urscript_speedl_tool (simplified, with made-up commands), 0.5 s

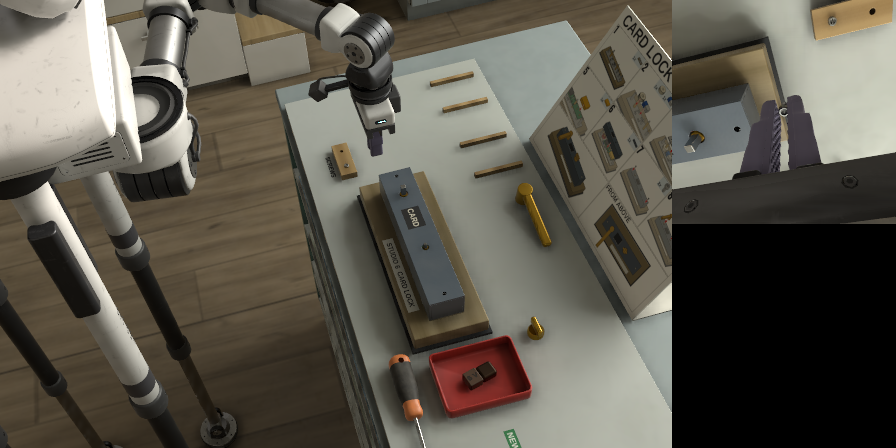R -35 1038 1027, -1 100 0, -24 0 97, 8. Base. Camera 2013, -7 77 64, 100 10 0

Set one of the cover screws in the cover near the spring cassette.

speedl(in_tool([-0.031, -0.094, -0.008, -0.01, -0.01, -1.40]), a=5)
rq_move(255)
set_base([0.000, 0.000, 0.000])
